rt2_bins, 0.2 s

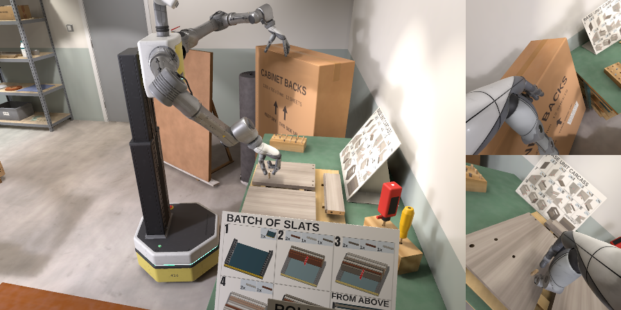R 536 -508 808, 0 0 -100, 100 -5 0, 8, tips 16 33 134, 17 66 135, 7 47 78, -11 44 69. L 650 294 1157, -17 0 -99, -97 17 17, 104, tips 9 10 133, 25 -112 135, 7 -113 135, -11 -113 131. Base. Camera 391 -1721 1509, -1 89 -45, 100 -1 -3

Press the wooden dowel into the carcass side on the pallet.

0 128 128 134 128 128 128 240 128 129 128 128 128 128 128 128 128 128 128 128 128 128 128 128 128 128 0 128 128 128 128 128 128 128 128 128 128 128 128 128 128 128
